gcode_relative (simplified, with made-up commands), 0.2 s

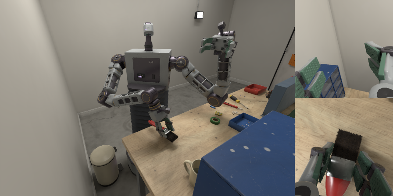R 496 217 68, 14 45 -88, 80 -58 -17, 50. L 487 390 514, 93 -36 -7, -35 -93 11, 87. Camera 1085 275 591, -85 -24 -46, -25 97 -3

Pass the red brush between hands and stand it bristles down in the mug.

T1 G91 G1 X5.5 Y-6.3 Z11.6 A1.3 B4.9 C-6.6 S37.3
T2 G91 G1 X0.0 Y0.0 Z0.0 A0.0 B-0.3 C0.0 S81.3
